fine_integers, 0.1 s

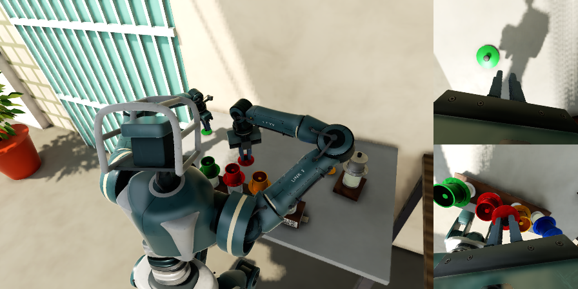R 334 -99 244, 0 -1 -100, 58 -82 1, 14. L 607 244 79, 14 -6 -99, -41 -91 0, 15. Base. Camera -304 -409 964, 61 41 -67, 45 -88 -13
33351,-9868,24367,29874,9505,38,1439,60712,24388,7865,30323,-6455,2269,1545,0,0,0

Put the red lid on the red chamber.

31602,-6232,22767,30031,9294,52,920,63760,27325,6362,30375,-6195,2577,1545,1,-11,-1
